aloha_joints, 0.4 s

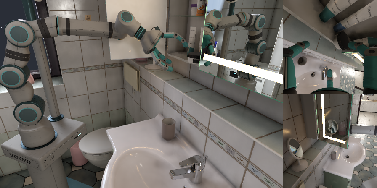R joints -43 -7 17 86 -38 38 109, 632 350 1303, 79 22 -57, 50 -76 41, 138, tips 0 -83 179, 66 38 179, -67 39 179. Camera 816 -493 1500, -36 84 -41, 92 38 -2
[-0.749, -0.114, 0.305, 1.500, -0.670, 0.658, 1.896, 0.75, 0.000, -0.083, 0.179, 0.066, 0.038, 0.179, -0.067, 0.039, 0.179]

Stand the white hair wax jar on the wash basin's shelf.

[-0.732, -0.030, 0.251, 1.391, -0.589, 0.708, 1.789, 0.62, 0.000, -0.070, 0.179, 0.056, 0.033, 0.179, -0.058, 0.034, 0.179]
